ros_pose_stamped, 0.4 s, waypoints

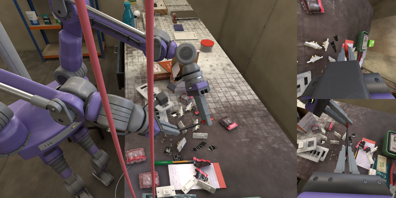R 520 187 135, 33 64 -70, 86 -50 -5, 6. L 582 295 121, 64 -28 -71, 62 -35 70, 10. Camera 670 -123 615, -45 54 -71, 77 64 0
right_pose: {position: {x: 0.5205, y: 0.1868, z: 0.1346}, orientation: {x: -0.804, y: -0.450, z: -0.325, w: 0.213}}
right_gripper: {position: 0.0064}
left_pose: {position: {x: 0.5822, y: 0.2948, z: 0.1215}, orientation: {x: 0.793, y: 0.477, z: 0.219, w: 0.309}}
left_gripper: {position: 0.0100}

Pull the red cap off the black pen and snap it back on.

right_pose: {position: {x: 0.5203, y: 0.1866, z: 0.1347}, orientation: {x: -0.804, y: -0.450, z: -0.326, w: 0.213}}
right_gripper: {position: 0.0000}
left_pose: {position: {x: 0.5671, y: 0.2693, z: 0.1215}, orientation: {x: 0.793, y: 0.477, z: 0.219, w: 0.309}}
left_gripper: {position: 0.0000}
